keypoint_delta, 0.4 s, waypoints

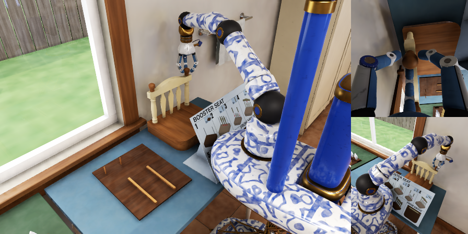R 43 590 1339, 1 100 1, 13 1 -99, 37, tips 0 -26 147, 23 13 147, -23 13 147. Base. Camera 867, -2 55 83, 100 3 0

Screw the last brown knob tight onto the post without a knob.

R500500500505500491497500510t500505500i495497500m504497500 B500500500
